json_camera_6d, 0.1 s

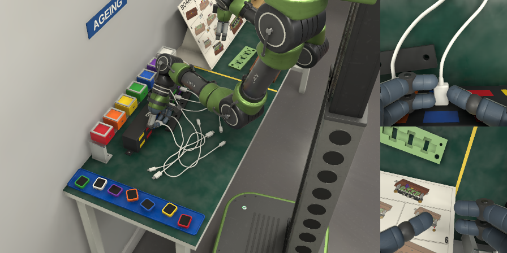R 122 -358 1917, -8 68 73, -12 72 -69, 22, tips 0 -20 130, 12 19 131, -12 19 130. L -109 -7 1753, -2 69 72, -52 61 -60, 10, tips 0 12 128, 12 -15 130, -12 -15 130. Base. Camera 1292, 0 -69 -72
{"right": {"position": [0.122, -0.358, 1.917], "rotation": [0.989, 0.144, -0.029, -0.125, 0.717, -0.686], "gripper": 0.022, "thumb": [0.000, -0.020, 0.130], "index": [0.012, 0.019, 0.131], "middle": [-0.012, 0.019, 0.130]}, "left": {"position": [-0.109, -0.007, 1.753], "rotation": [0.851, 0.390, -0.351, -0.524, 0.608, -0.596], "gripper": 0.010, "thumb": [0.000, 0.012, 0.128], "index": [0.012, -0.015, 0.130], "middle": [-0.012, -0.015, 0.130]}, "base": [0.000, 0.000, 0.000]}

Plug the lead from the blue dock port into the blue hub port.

{"right": {"position": [0.120, -0.358, 1.918], "rotation": [0.989, 0.142, -0.031, -0.125, 0.717, -0.686], "gripper": 0.022, "thumb": [0.000, -0.021, 0.129], "index": [0.012, 0.020, 0.131], "middle": [-0.012, 0.019, 0.130]}, "left": {"position": [-0.117, -0.012, 1.754], "rotation": [0.856, 0.394, -0.335, -0.516, 0.612, -0.599], "gripper": 0.000, "thumb": [0.000, 0.007, 0.125], "index": [0.012, -0.009, 0.128], "middle": [-0.012, -0.009, 0.128]}, "base": [0.000, 0.000, 0.000]}
